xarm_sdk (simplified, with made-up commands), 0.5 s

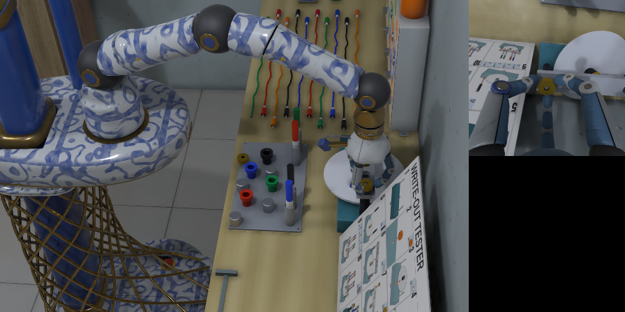R 646 -181 138, 0 0 -100, 46 89 0, 32, tips 0 -24 147, 21 11 147, -21 14 147. Base. Camera 544 -1331 1302, -11 72 -68, 99 8 -7
arm.set_servo_cartesian([646.1, -180.6, 138.4, -179.9, 0.0, 152.5])
arm.set_gripper_position(190)
arm.move_thumb(0.0, -23.9, 146.7)
arm.move_index(20.5, 10.8, 147.3)
arm.move_middle(-20.6, 13.6, 146.6)
base.move(0.0, 0.0, 0.0)

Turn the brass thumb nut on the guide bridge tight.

arm.set_servo_cartesian([646.6, -180.9, 138.0, -179.9, -0.1, 204.6])
arm.set_gripper_position(154)
arm.move_thumb(0.0, -20.0, 146.8)
arm.move_index(16.4, 10.0, 147.0)
arm.move_middle(-18.1, 10.7, 146.6)
